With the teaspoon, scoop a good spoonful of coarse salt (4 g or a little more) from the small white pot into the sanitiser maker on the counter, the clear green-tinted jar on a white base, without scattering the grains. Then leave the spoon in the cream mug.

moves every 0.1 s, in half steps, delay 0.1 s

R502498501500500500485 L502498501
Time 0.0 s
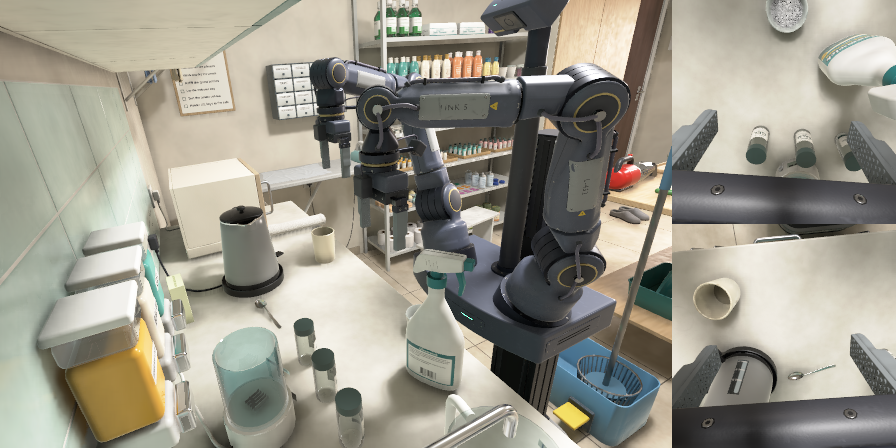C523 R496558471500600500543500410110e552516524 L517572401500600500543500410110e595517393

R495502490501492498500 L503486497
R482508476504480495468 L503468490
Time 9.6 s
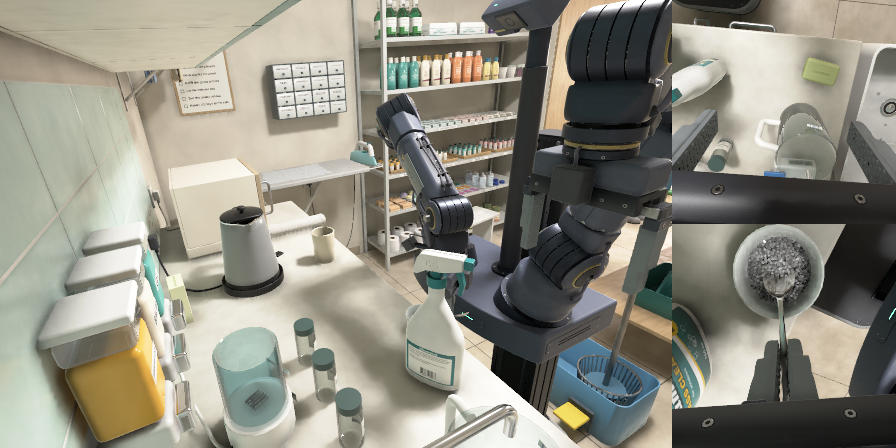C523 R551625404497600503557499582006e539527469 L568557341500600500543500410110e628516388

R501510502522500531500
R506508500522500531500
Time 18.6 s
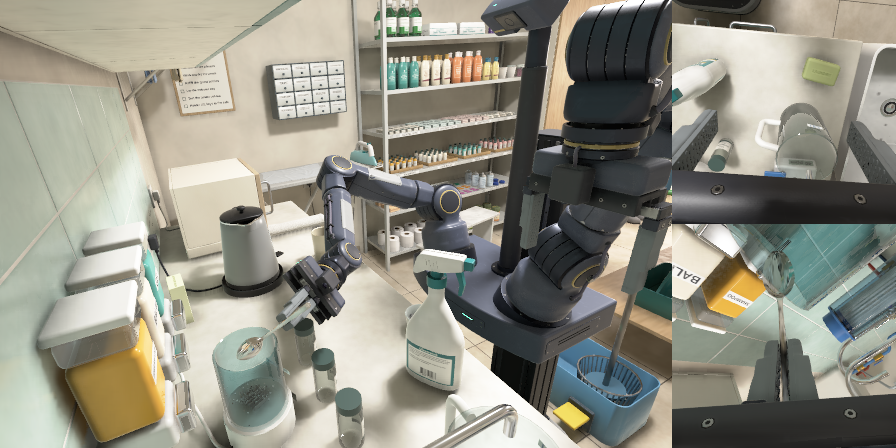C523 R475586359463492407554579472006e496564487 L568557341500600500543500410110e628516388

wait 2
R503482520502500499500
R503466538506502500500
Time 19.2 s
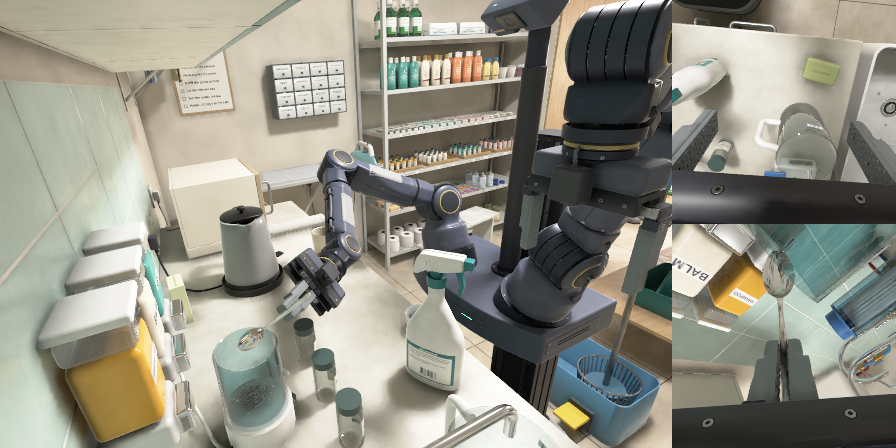C523 R475582364462496407555580475006e500553493 L568557341500600500543500410110e628516388

R507452591535508493500
R507462598538508490500
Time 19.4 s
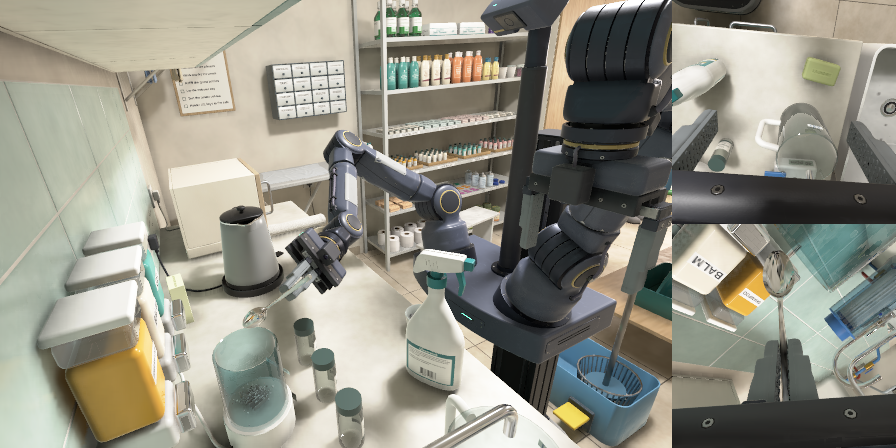C523 R476577373460508409556581483006e510538500 L568557341500600500543500410110e628516388

R504470595537506488500
R504474587531506486500
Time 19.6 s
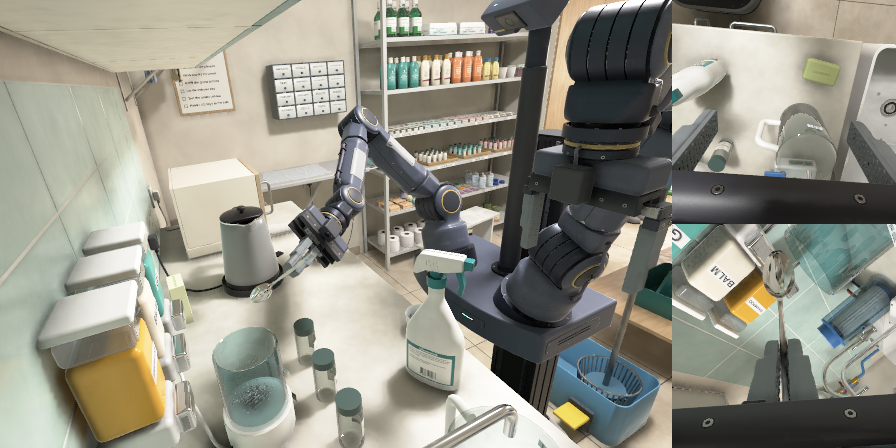C523 R477573383458523412559581493006e523526505 L568557341500600500543500410110e628516388

R505480585529504485500
R507480591530504484500
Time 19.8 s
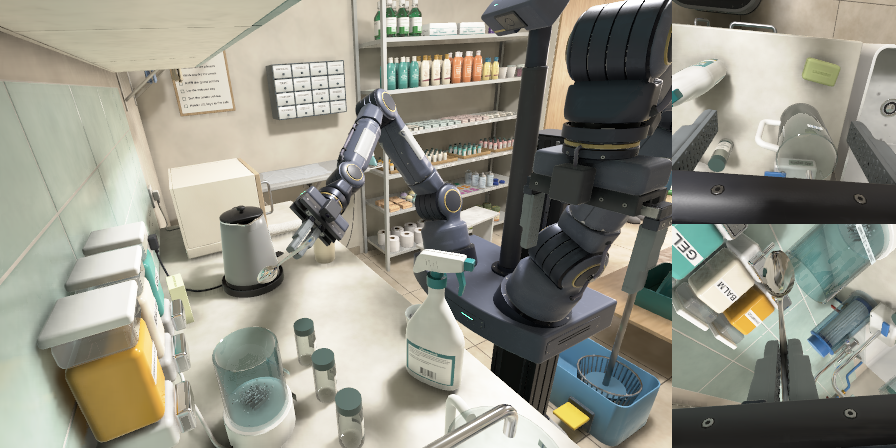C523 R477571392458534416563578501006e535520508 L568557341500600500543500410110e628516388

R505482597530502482500
R506484604529502477500
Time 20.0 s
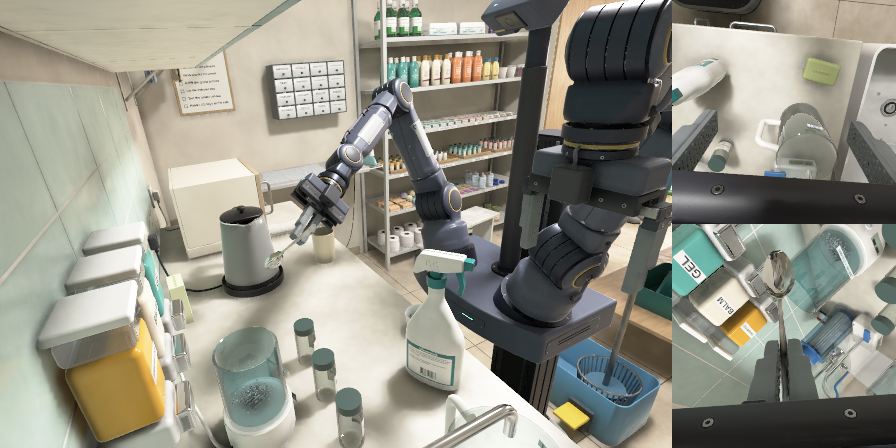C523 R478569402460546421567573508006e545516511 L568557341500600500543500410110e628516388

R503490611531502473500
R505496612529500473500
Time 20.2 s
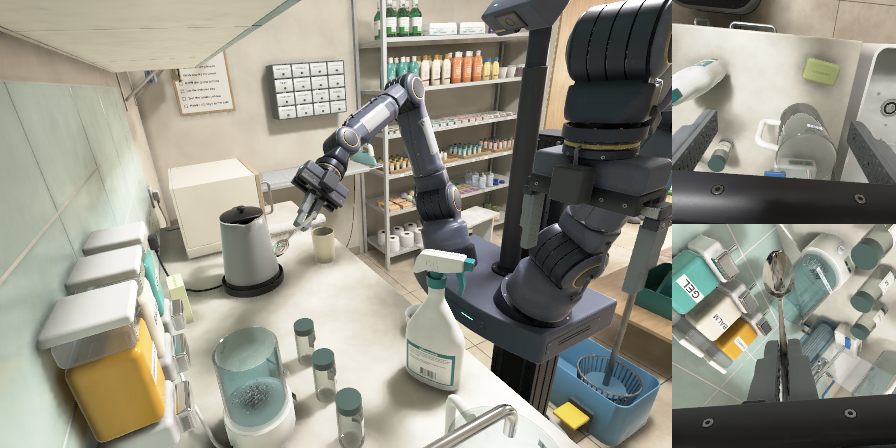C523 R479567413464557426574566515006e550515516 L568557341500600500543500410110e628516388

R505498614527498472500
R505500614523496469500
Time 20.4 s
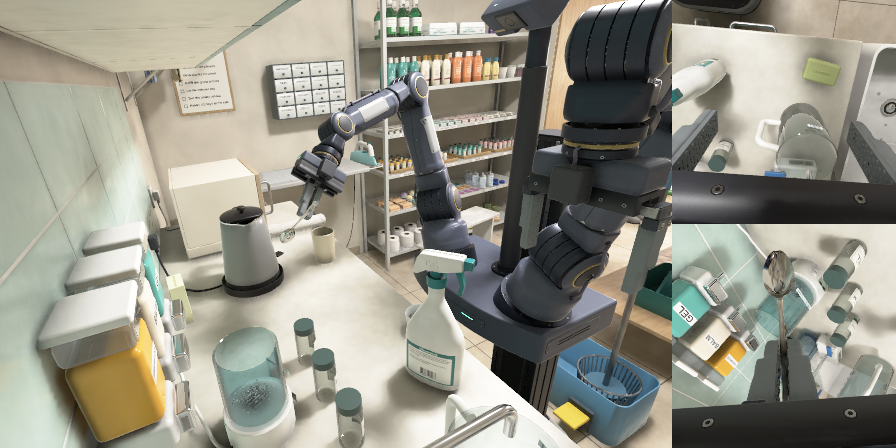C523 R479567425471568433580556521006e552515520 L568557341500600500543500410110e628516388

R506502610518496468500
R506506610515494469500
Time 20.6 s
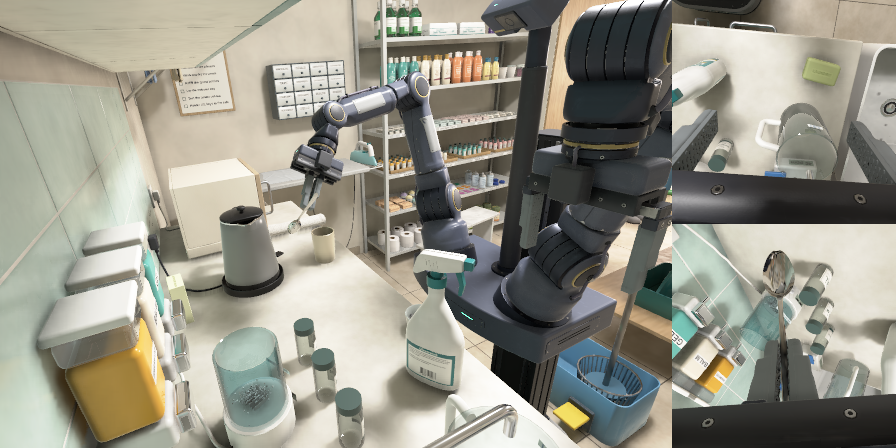C523 R480567437480575437586544526006e553515523 L568557341500600500543500410110e628516388

R506510610511492470500
R506514610508492471500
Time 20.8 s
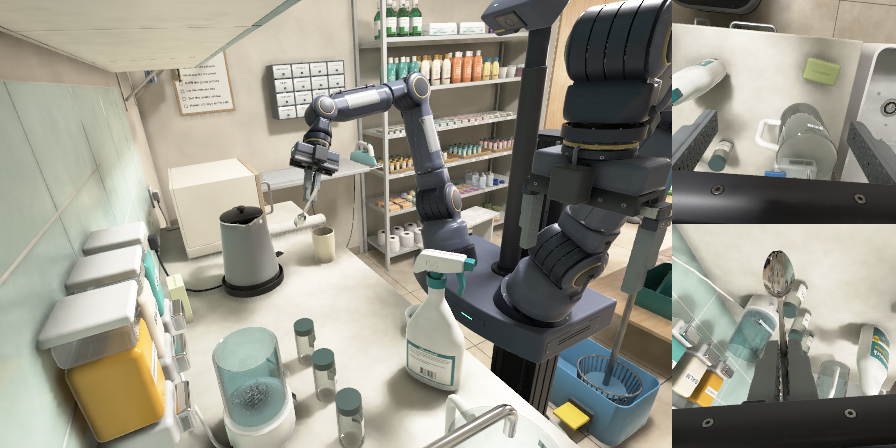C523 R480567449490580441589533530006e553516525 L568557341500600500543500410110e628516388

R506518608504492470500
R507522606502490471500
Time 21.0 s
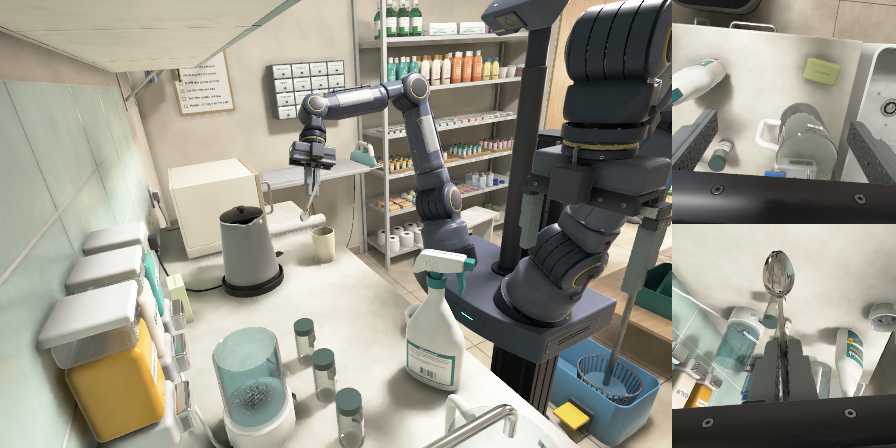C523 R481569461500581442592523533006e552516525 L568557341500600500543500410110e628516388

R505526606500490473500
R506532602496490476500
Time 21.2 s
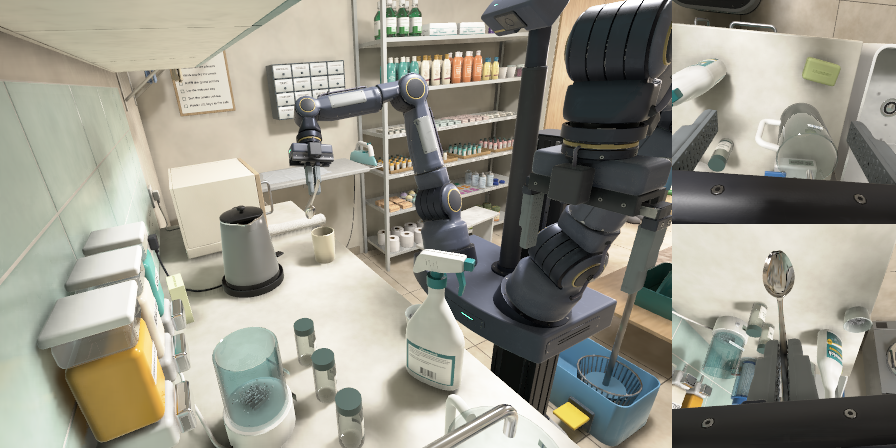C523 R482571472511581442592513536006e550516524 L568557341500600500543500410110e628516388

R507540598493490479500
R507546591493490481500
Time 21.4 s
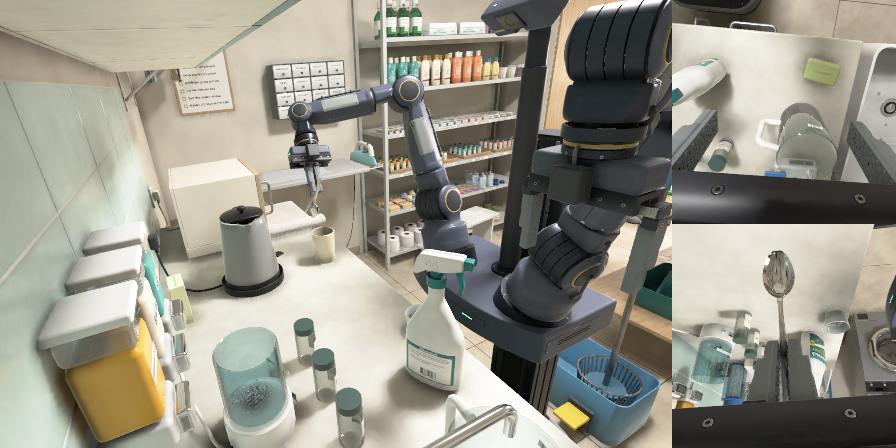C523 R482575483520578441592506539006e547517524 L568557341500600500543500410110e628516388

R505548576494492486500
R503542553496494493500
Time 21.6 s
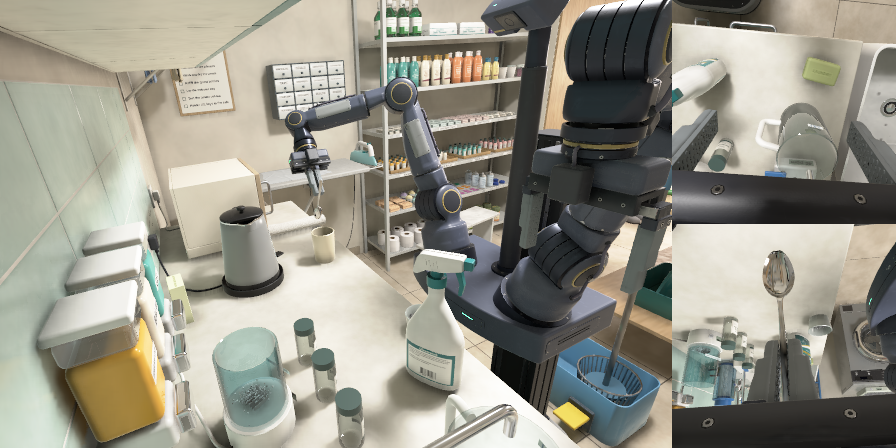C523 R482580492527575439591501542006e542519523 L568557341500600500543500410110e628516388

R503530532497496495500
R504514514
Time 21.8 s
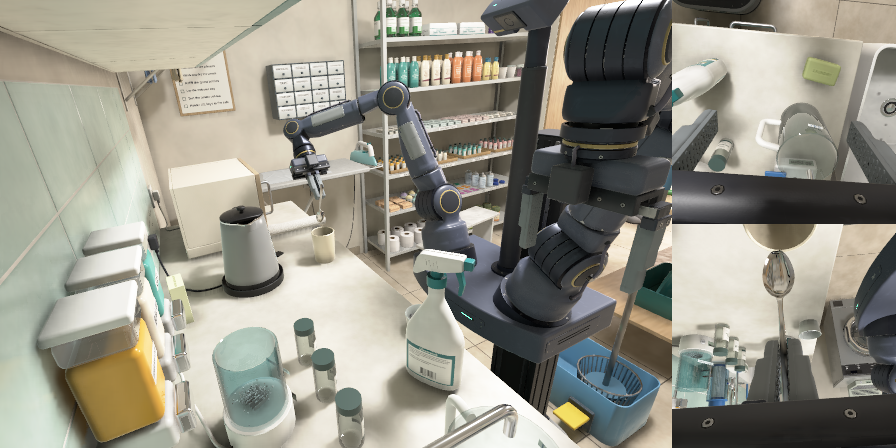C523 R483584497530573439590500544006e539520523 L568557342500600500543500410110e628516388

hold
R502498501
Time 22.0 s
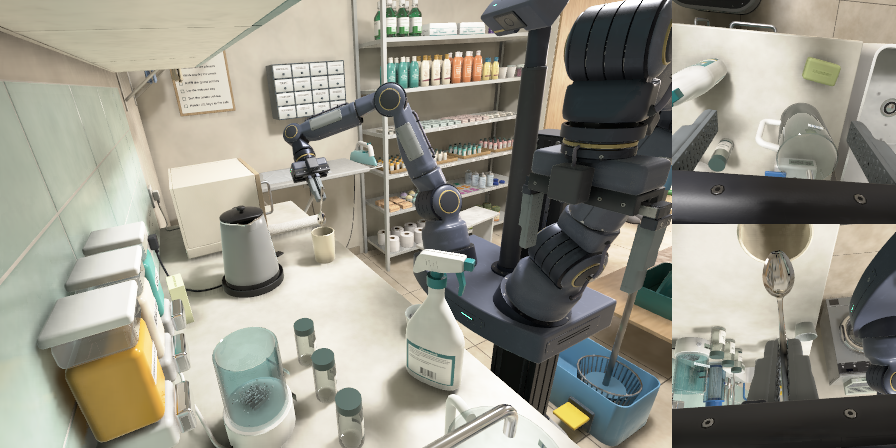C523 R483585498531573439590499544006e539520523 L568557342500600500543500410110e628516388

hold
R500506500
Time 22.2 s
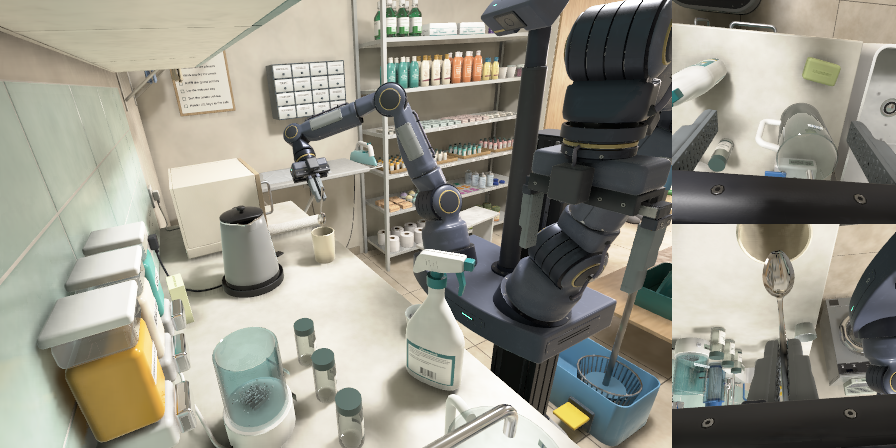C523 R483585498531573439590499544006e539520523 L568557342500600500543500410110e628516388

R499532502502500501500
R498556506
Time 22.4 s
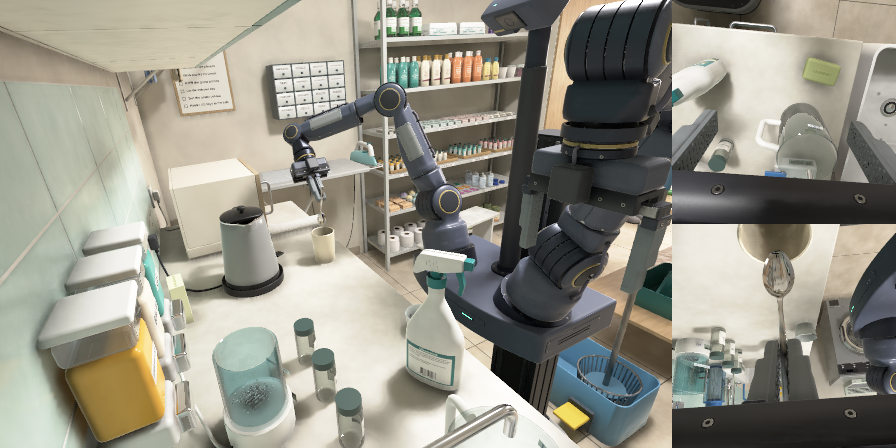C523 R483587498531573439590499544006e538520522 L568557342500600500543500410110e628516388

R498566508
R500568508
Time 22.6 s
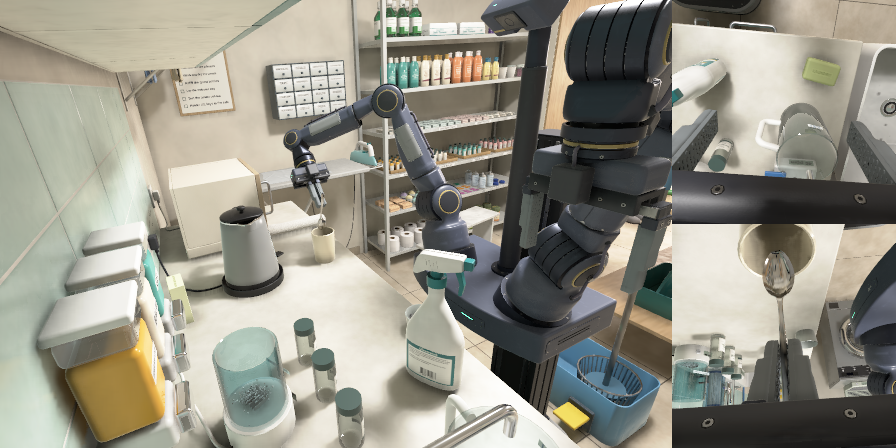C523 R482594498531573439590499544006e535522522 L568557341500600500543500410110e628516388

R500568506
R500558506501502502500
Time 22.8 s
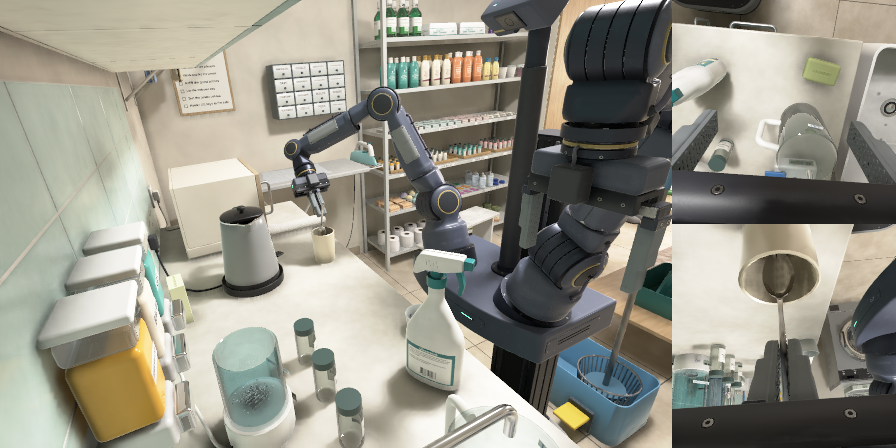C523 R482602499531573439590499544006e531523521 L568557341500600500543500410110e628516388

R499550504
R501540504e478512490
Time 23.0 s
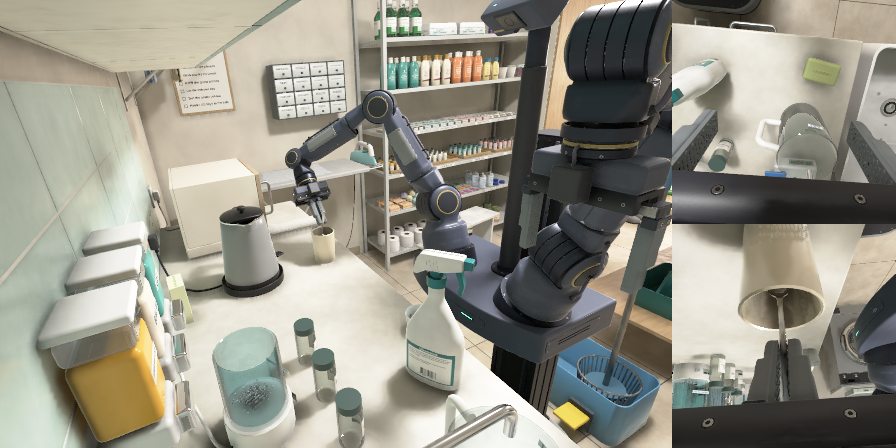C523 R482608500530573439590499544006e529525521 L568557342500600500543500410110e628516388

R501530504
R501520502500500500513
